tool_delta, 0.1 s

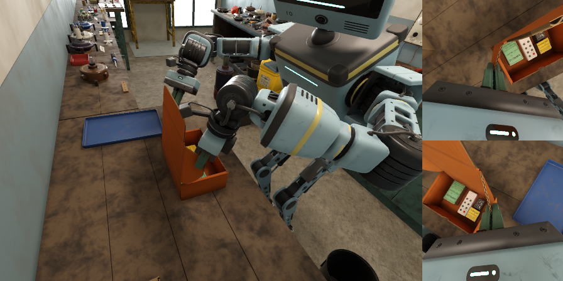R -106 412 655, -32 77 -54, -89 -6 45, 2. L 3 402 393, -31 95 4, 33 6 94, 2. Base. Camera 574, 5 64 77, 100 -7 0

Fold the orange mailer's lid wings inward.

R500485501481500527501 L500513500508501468501 B500500500
